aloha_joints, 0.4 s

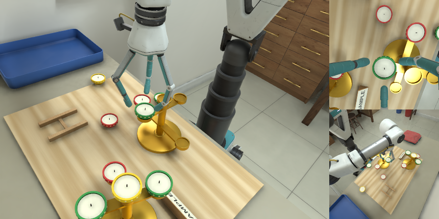R joints 92 30 -87 92 -90 93 90, 521 -39 185, 0 0 -100, -88 47 0, 64, tips 0 -38 199, 33 19 199, -33 19 199. Torso joints 352. Base. Camera 876 246 572, -63 -39 -67, -61 79 11
[1.609, 0.524, -1.522, 1.612, -1.578, 1.619, 1.572, 0.36, 0.000, -0.038, 0.199, 0.033, 0.019, 0.199, -0.033, 0.019, 0.199, 0.352, 0.000, 0.000, 0.000]

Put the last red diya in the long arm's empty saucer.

[1.609, 0.713, -1.516, 1.669, -1.573, 1.624, 1.441, 0.37, 0.000, -0.038, 0.199, 0.034, 0.020, 0.199, -0.033, 0.020, 0.199, 0.351, 0.000, 0.000, 0.000]
